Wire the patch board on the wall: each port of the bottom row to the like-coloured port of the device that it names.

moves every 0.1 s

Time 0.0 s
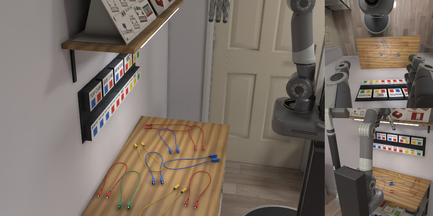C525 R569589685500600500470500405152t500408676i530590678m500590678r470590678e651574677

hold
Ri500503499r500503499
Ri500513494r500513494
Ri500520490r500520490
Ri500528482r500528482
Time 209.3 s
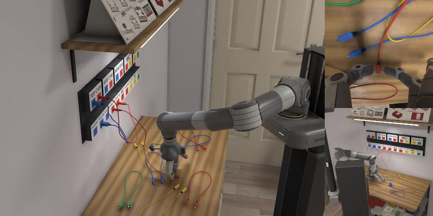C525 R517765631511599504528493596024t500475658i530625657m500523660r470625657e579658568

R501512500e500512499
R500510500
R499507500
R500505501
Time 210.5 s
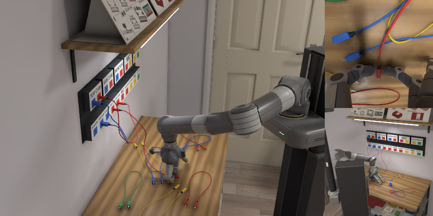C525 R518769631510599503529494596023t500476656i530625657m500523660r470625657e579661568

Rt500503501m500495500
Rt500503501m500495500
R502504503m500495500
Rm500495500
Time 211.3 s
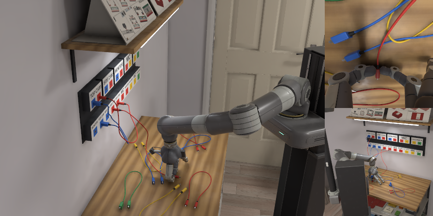C525 R518769631510599504529494596007t500481657i530625657m500512660r470625657e579661568

R501502501t500505498i500496503m500489494r500497503
R501499500t500512493i500493506m500479485r500494505
R501494500t500518490i500493506m500472479r500493506
R500485500i500492506r500492506
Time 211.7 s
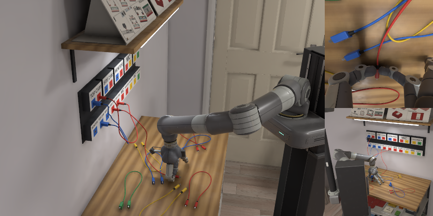C525 R518768631510599504529493596003t500482656i530619661m500509659r470620661e579661568

R500478501t500519490i500492506m500472480r500492506
R500476501i500492506r500492506
R500478500t500518489i500492505r500492505
R500485499i500492505r500492505
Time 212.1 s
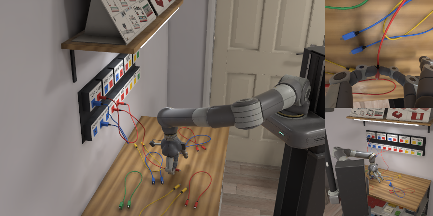C525 R518758631510599504529493596002t500484657i530610668m500510660r470611668e580654567

R500492500i500492505m500471478r500492505
R500497500i500492505r500492505
Ri500492504r500492504
R500500500
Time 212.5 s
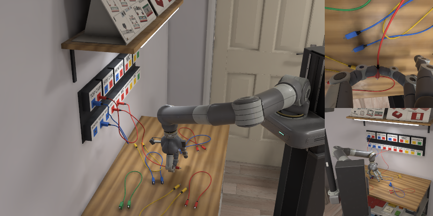C525 R518756631510599504529493595002t500484657i530601674m500510660r470601674e581653567

hold
Ri500496501r500496501
R500498500
R500495500
R501488500500501500500
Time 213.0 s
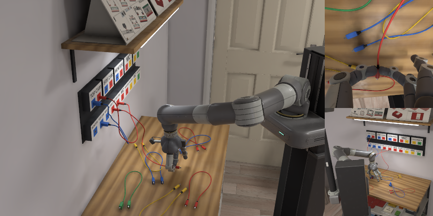C525 R518755631510599504529493595002t500484657i530594676m500510660r470595676e581652567

R503481500499504501500
R506475499497511502500e505481499
R510471498495518503500
R514468497493525503500
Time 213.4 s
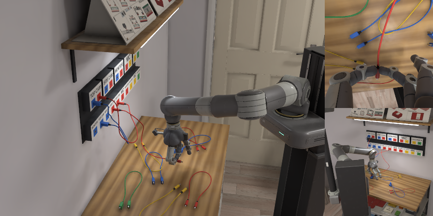C525 R520745630507600499544498590002t500484657i530594676m500510660r470595676e583644567

R517467496491531503500
R518467496489534502500
R518467496488534501500e510456513
R518466497488533499500e511458515
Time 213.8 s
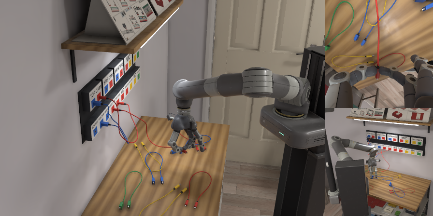C525 R528730628498598481581512557002t500484657i530594676m500510660r470595676e587624571

R519466497487533497500e512457518
R518467497486533496500e512457521
R516467497485532494500e513458524
R511467497484531493500e512460528
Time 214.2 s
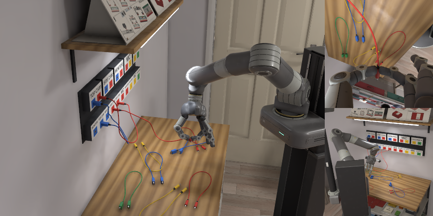C525 R536715626489593464599514507002t500484657i530594676m500510660r470595676e594605579

R506467499484531492500e511463531
R498467501483530490500e506467534
R490468503482529489500e502472537
R479468504481528488500e498476539
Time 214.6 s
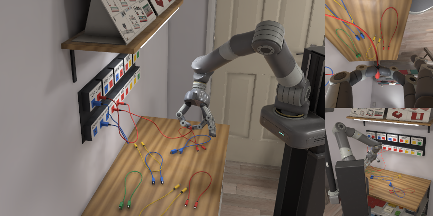C525 R536702626482585451594499465002t500484657i530594676m500510660r470595676e597590594

R473467505481528487500e496481540
R467467507480527486500e492485540
R463467508479526486500e489490539
R460467509479524484500e487495537
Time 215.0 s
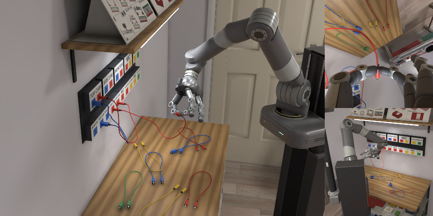C525 R521685628473571435564463433002t500484657i530594676m500510660r470595676e595583611

R460468508478523483500
R460468508477522483500
R460468508477521482500
R460470508478519482500
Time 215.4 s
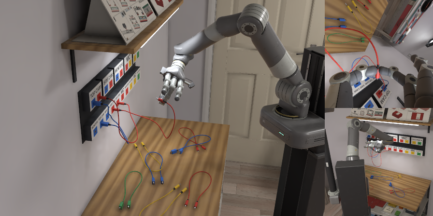C525 R503671632466555424526428436002t500484657i530594676m500510660r470595676e589583626

R461473507479516483500
R461478507482512486500
R462484508486509489500
R463490508491506493500e479517513
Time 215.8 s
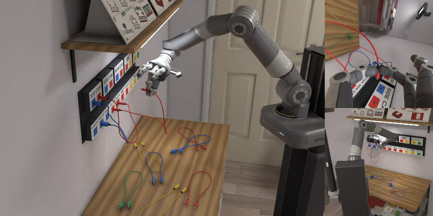C525 R486660635462543418496411455002t500484657i530594676m500510660r470595676e582588637

R464495507495504497500
R467499505498502499500t500518488m500471479
R472500506
R479500505
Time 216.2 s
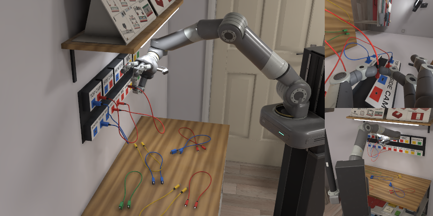C525 R471659638462540417492409459002t500484657i530594676m500509660r470595676e573596641

R485500503
R492500501
R496501501
R499500500
